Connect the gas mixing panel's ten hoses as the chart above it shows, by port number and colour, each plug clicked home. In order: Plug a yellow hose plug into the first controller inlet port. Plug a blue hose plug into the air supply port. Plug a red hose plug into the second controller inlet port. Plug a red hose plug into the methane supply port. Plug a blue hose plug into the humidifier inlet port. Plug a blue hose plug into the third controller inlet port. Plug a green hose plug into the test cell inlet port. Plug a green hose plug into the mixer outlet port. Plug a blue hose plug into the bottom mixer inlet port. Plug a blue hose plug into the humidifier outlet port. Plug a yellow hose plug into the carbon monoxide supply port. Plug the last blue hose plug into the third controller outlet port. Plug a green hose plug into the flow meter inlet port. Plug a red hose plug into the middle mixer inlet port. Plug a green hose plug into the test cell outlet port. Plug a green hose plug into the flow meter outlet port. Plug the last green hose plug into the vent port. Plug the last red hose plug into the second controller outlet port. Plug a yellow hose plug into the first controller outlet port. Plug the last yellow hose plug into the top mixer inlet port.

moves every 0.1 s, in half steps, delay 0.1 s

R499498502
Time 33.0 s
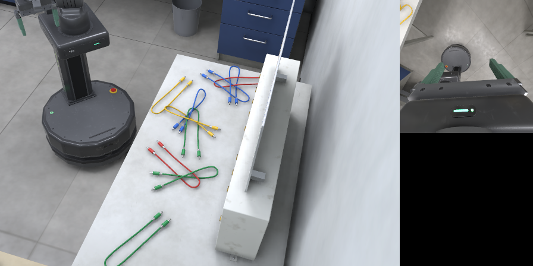C549 R370741575500600500415500447110e371668667

B501499501
B505495505
R502500501 B510489511
B516483516
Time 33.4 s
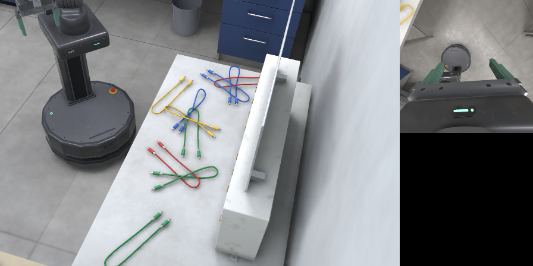C549 R371741574500600500415500447110e371668665

B521479521
B525475526
B530470530
B534466534
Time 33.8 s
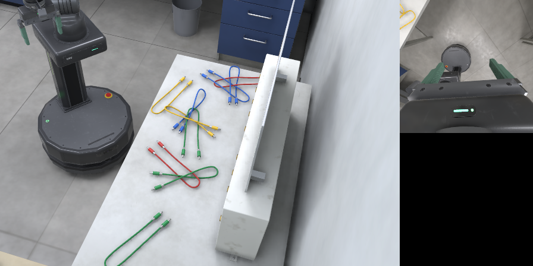C549 R376741561500600500419500441110e370668654

B538463538
B541460541
B544457544
R500500500 B546454547
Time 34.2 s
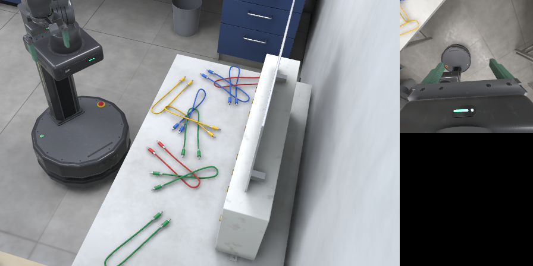C549 R388741540500600500427500431110e371668633

B548453549
B550452550
B551451550
B551451550
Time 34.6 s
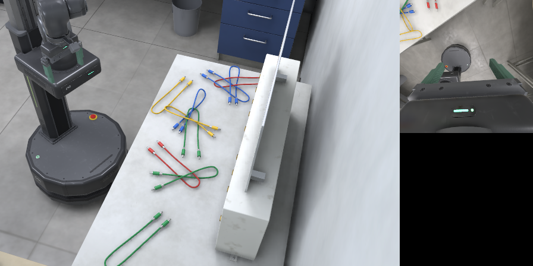C549 R406741516500600500438500421110e375668606

B550452550
B549452549
B547454548
B545456546
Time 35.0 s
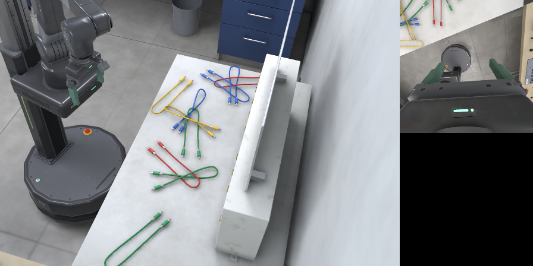C549 R428741495500600500451500413110e384668579

B543458543
B540461540
B536464536
B532468532
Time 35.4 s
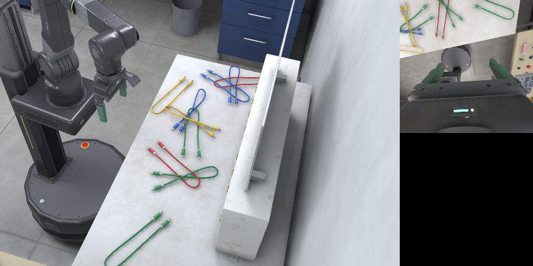C549 R449741480500600500463500407110e395668557

B528472528
B523477524
B518481519
B513486514
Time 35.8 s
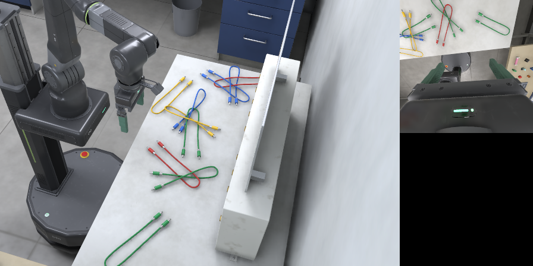C549 R465741472500600500471500404110e405668541

B508492509
hold
hold
hold
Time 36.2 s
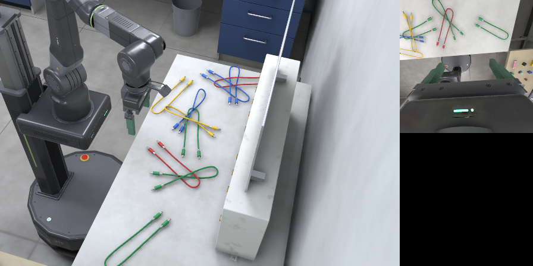C549 R467741471500600500473500404110e407668539

hold
hold
hold
hold
R499504502
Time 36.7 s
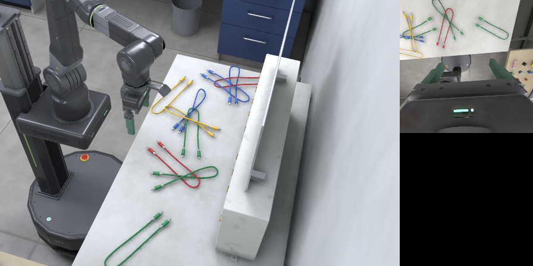C549 R467741471500600500473500404110e407668539

R499516502e500516500
R499532502e500534500
R499544502e500542500
R497546501e500542500
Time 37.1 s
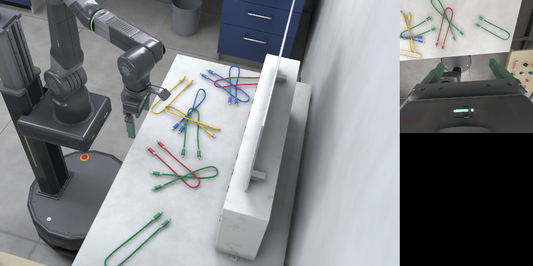C549 R467747471500600500473500404110e407672539

R497546501e500542500
R499542502e500542500
R499534502e500540500
R499518502e497532501
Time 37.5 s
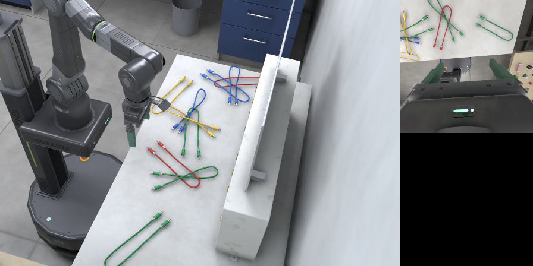C549 R467757471500600500473500404110e407681539

hold
hold
hold
hold
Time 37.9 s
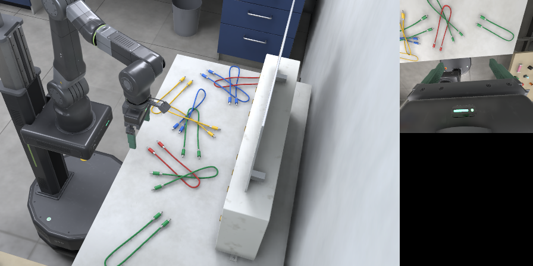C549 R467758471500600500473500404110e407685539

R501502503
R508506513499500497500
R519510526498500495500
R530522542498500493500
R543538553499500491500
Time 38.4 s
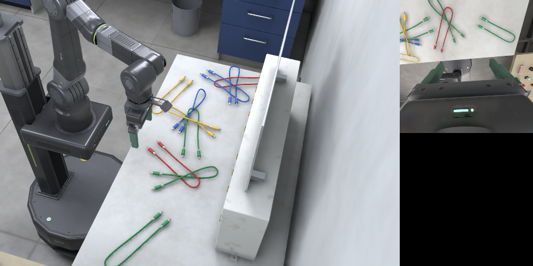C549 R470759473502600499473500404110e406685540

R554550565497500490500
R559556573497500490477
R560560578497500490500
R560564578499500491460
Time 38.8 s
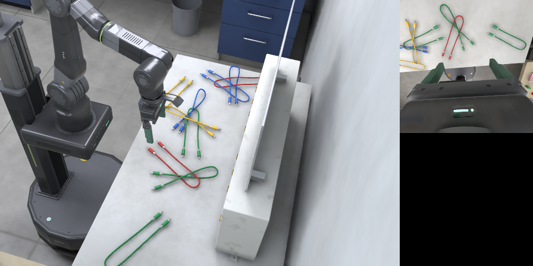C549 R483772489509600497473500404110e408685544

R560564576499500489460
R561564574498500489460
R560564576497500490469
R560566576499500491477
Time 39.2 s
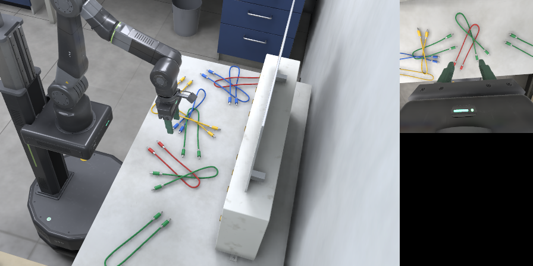C549 R495784503515599495473500404049e413686545

R559566575499500491500
R559566575499500491500
R559566575499500491500
R561566574499500489500
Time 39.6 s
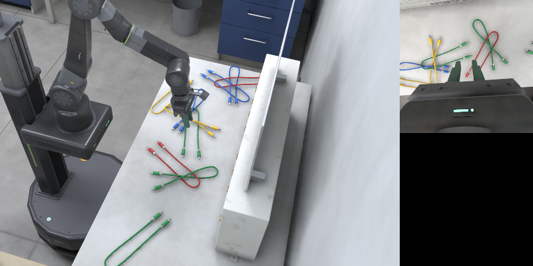C549 R509799520521598494472499404026e425689548

R561568574498500489500
R559568573497500490500
R558568571499500491500
R557566568499500489500
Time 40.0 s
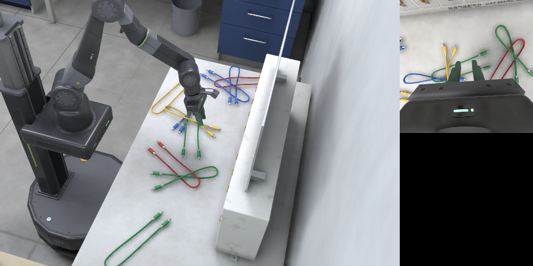C549 R522814537527596491472499404026e440695555

R549558561498500489500
R540550550499500491500
R528538535498500493500
R518526521498500493500
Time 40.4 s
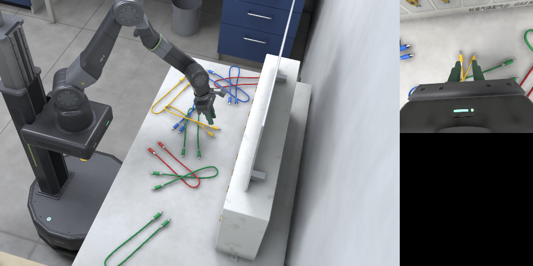C549 R534829551533594490472500404026e455705563

R507512509
hold
hold
R498498499
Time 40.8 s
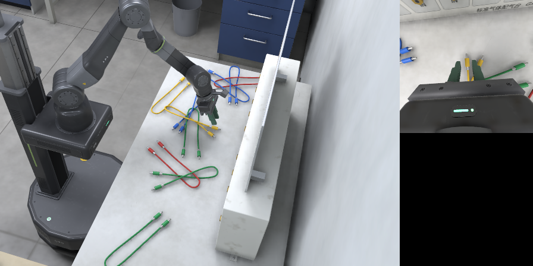C549 R536831553536593489472500404026e456706564

hold
hold
R497498497
R497496497
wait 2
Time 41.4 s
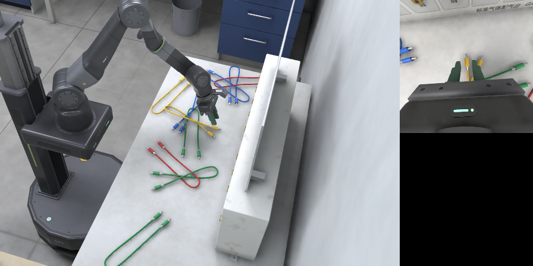C549 R536831553536593489472500404026e456706564

hold
R498514499
R498530499
R499538497
R497538497
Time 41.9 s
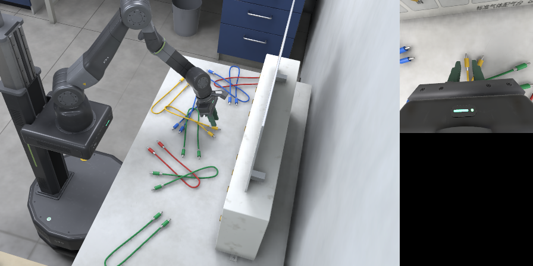C549 R536834553536593489472500404026e458708564

R496532499
R497522501
R498510499
hold
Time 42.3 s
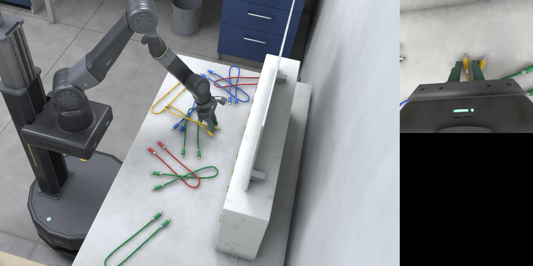C549 R536842553536593489472500404026e463712564

hold
R498498499500498500474
hold
hold
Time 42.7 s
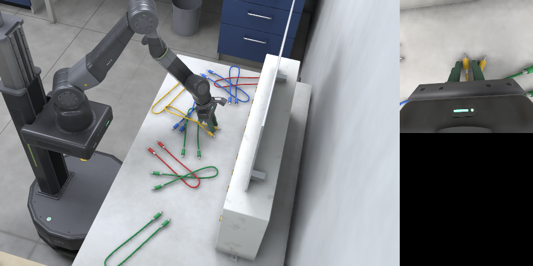C549 R536842552536593489472500404026e463712564

hold
hold
hold
hold
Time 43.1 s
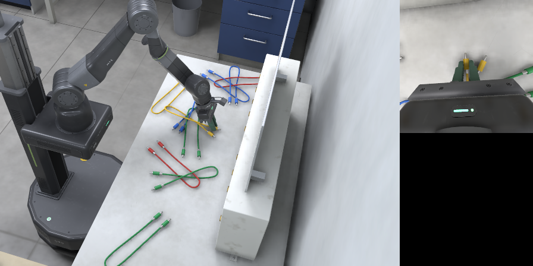C549 R536842552536593489473500404012e463712564

hold
hold
R498482499
R497464501
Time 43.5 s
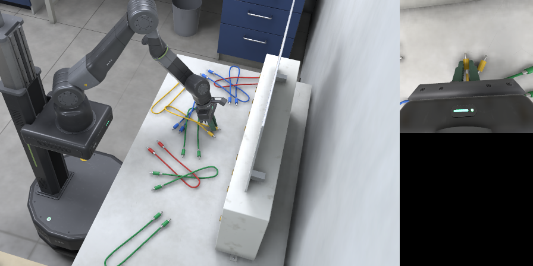C549 R536842552536593489473500404012e462711564

R495440502
R494420504
R493400508
R493388508
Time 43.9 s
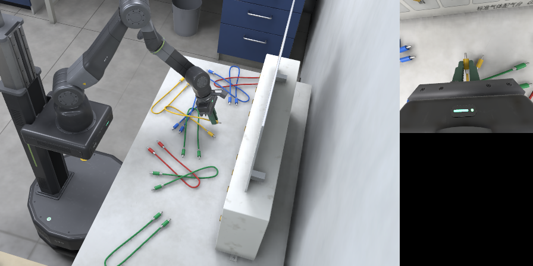C549 R535827553536593489473500404012e451703564

R490382509
R492382510
R492382510
R493382508
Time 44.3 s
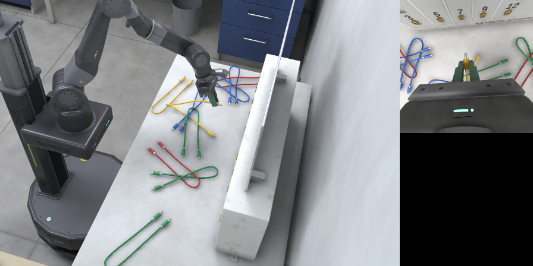C549 R534801556536593489473500404012e435693562

R491380507
R492382512
R493384519
R495386528
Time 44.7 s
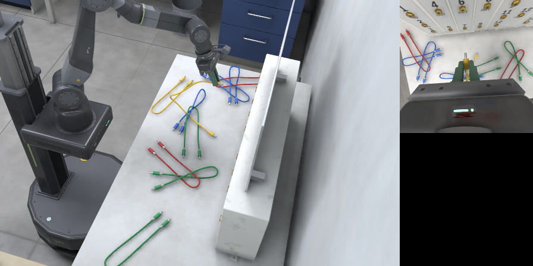C549 R533778558536593490473500404012e426689560

R495394545
R497404563
R502422581
R505442597
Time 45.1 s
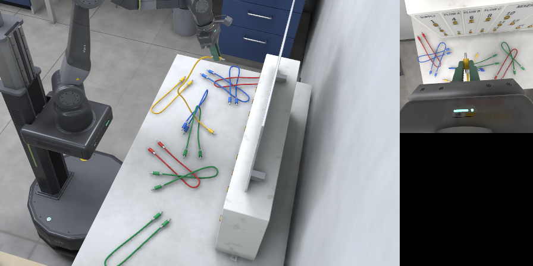C549 R532753570536593489473500404012e421688563

R507468608
R508486613
R511498614
R518506612
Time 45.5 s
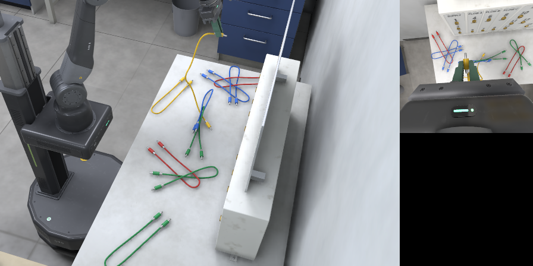C549 R534746594536593489473499404012e427692573

R536524597501500498500
R552542569
R561560513501498496500
R557570458
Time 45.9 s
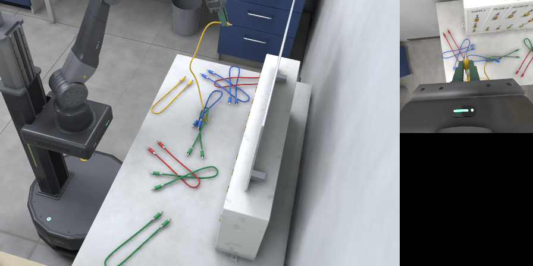C549 R542752612536593488472499404012e436698582

R536568419
R517562402501500498500
R504558398
R501560399
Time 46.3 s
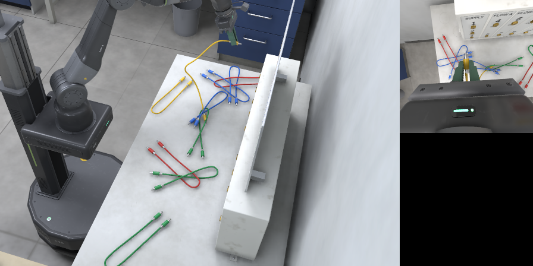C549 R551767598538592489473500404012e442700578

R503566406
R504574415
R505584430
R506594447
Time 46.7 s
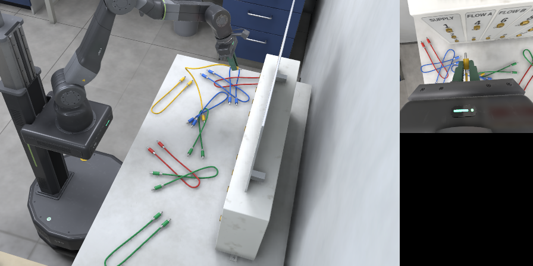C549 R552783578538592490473500404012e444699571

R507600467
R508602482
R510604491
R513600494
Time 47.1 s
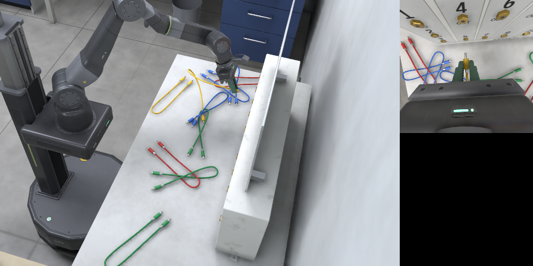C549 R554805570538592489473500404012e453705570

R519586494
R524568491
R527538490
R527510490
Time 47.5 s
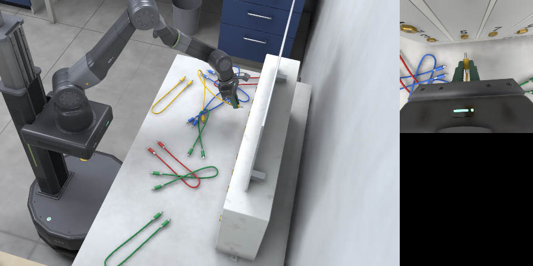C549 R559825568538592489473500404012e464715571

R517496493
hold
R498498499
hold
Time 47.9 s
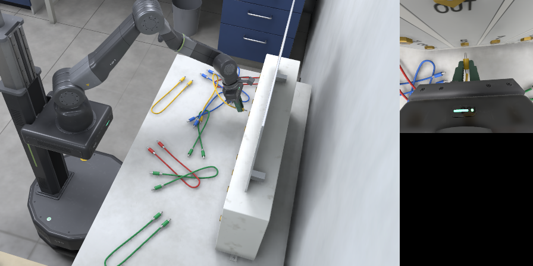C549 R563827567538592489473500404012e467717571

hold
hold
hold
R499498497
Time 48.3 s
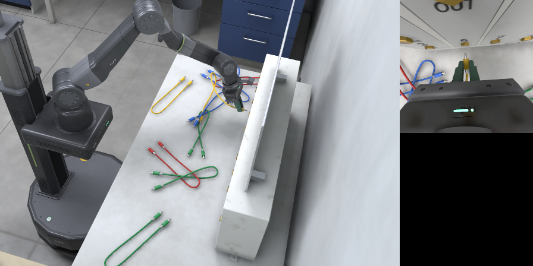C549 R563827567538592489473500404012e467717571

R508498496501500503500
R517498493502498505500
R520498492501498504500
R517498493
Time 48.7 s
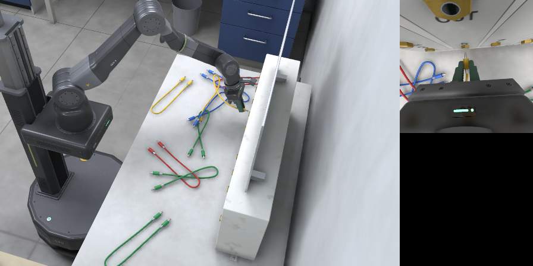C549 R565827566536593490473500404012e469719570

R519498494
R523496493
R526498492
R523498493
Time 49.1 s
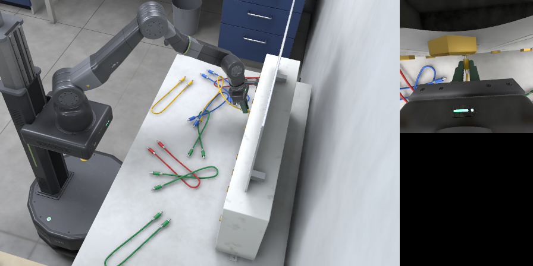C549 R569827565534594490474499404012e472723570

R523498493
hold
hold
R505498498
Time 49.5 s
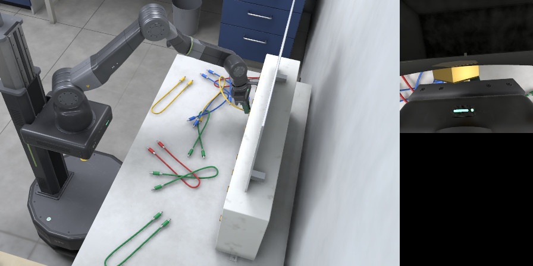C549 R570827565533594490473499404012e473724570

R496498501
R494498500
R494498500
hold
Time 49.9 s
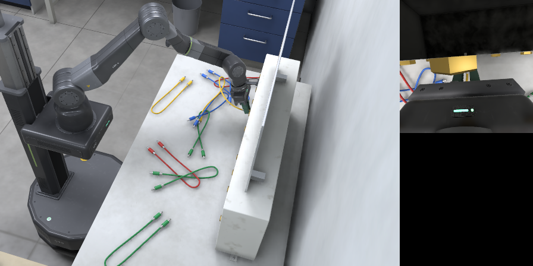C549 R570827565535593490474500404012e472722570

hold
hold
R494498500500500500514
hold
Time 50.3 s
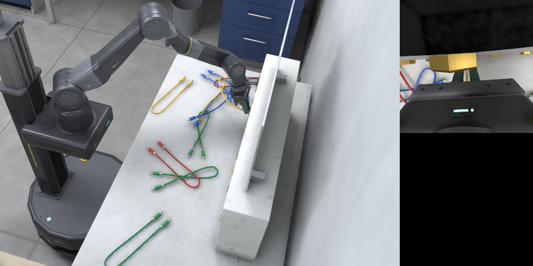C549 R570827565536593490474500404012e471722570

hold
hold
R496490501
R491476501
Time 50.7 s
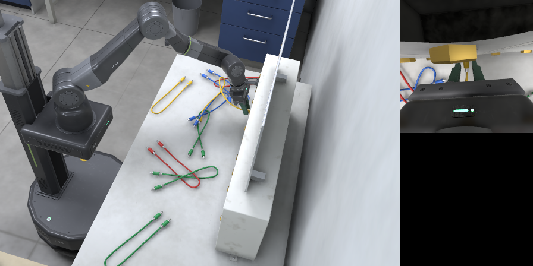C549 R570827565535593490474500404026e471722570

R485466507500488500500
R481466519500468500500
R478472533500452500500
R474478546502442501500
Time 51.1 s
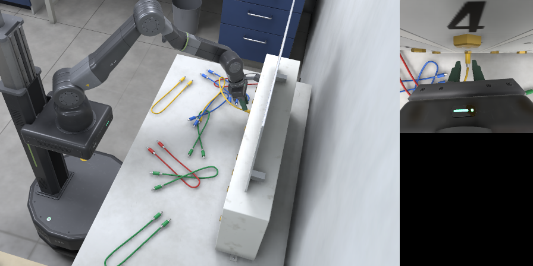C549 R567820568537593496490499401026e466716569

R466486554502436501500
R465490560500434500500
R461496563500434500500
R459500564500434500500
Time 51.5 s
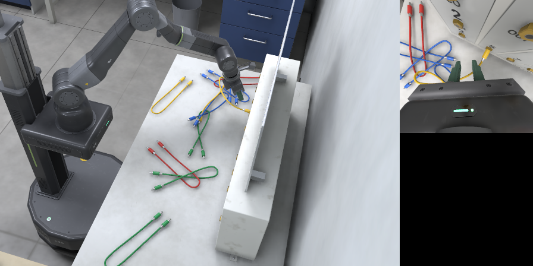C549 R561818579535593511532500405026e462713570

R459504564500434500500
R458506566502434501500
R458508566502434501500
R456510565500434500500
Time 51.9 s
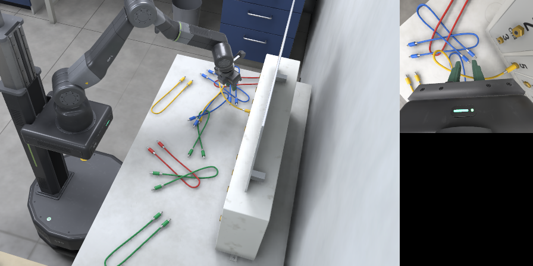C549 R552819594525593527574500432026e460712572

R456512565500434500500
R457512563502434501500
R455514563502434501500
R456516561500436500500
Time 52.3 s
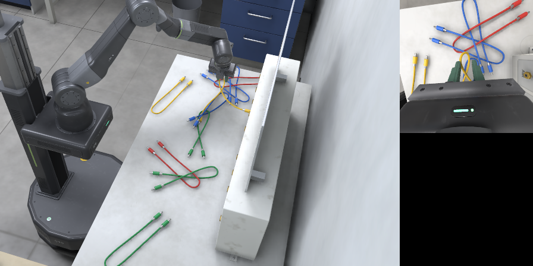C549 R542822611506593537599500483026e462715579

R458516561500436500500
R459516558500434500500
R460518554502434501500
R462518548502436501500
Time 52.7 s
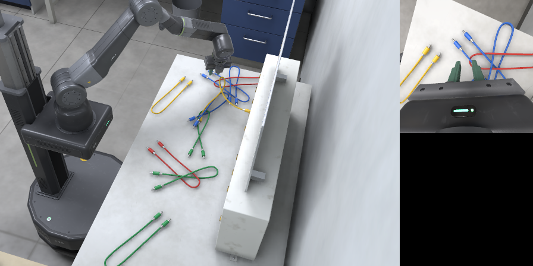C549 R534826623490593535596500527026e464719585

R467516539500440500500
R474514531500448500500
R482510521500460500500
R488506511500472500500
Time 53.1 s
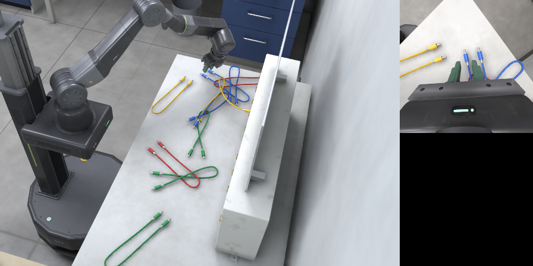C549 R527830633474593527572500570026e466727594

R492504504500484500500
hold
R499498497502498501500
hold
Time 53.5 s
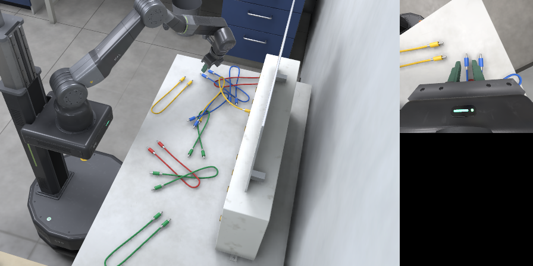C549 R526831634471593524564500577026e467728595

hold
R496512501500504500500
R496528501500506500500
R496536499500504500500
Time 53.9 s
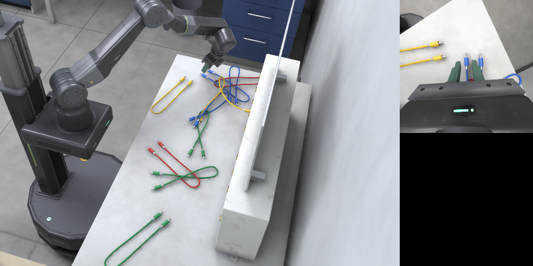C549 R526832634471593524565500576026e467729595

R499536497500504500500
R498530499
R498522499
R496512499
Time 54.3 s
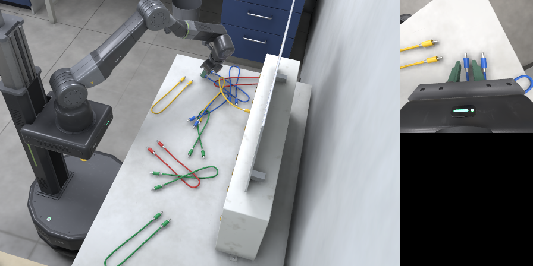C549 R526840634471592525567500574026e469732596

hold
hold
R498496499501500498474
hold
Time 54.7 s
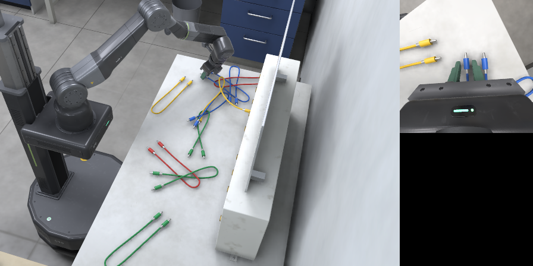C549 R526842634472593525567500574026e470733596

hold
hold
hold
hold
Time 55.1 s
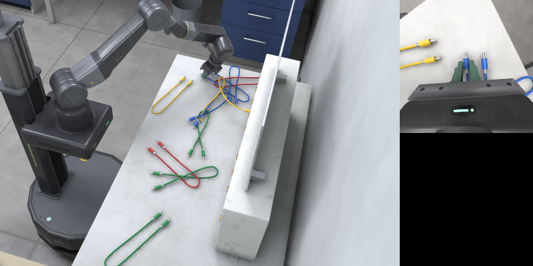C549 R526842634472593525567500574013e470733596

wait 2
R498482499500502500500
R499462497500506500500
R497438497500522500500
R495420496500540500500
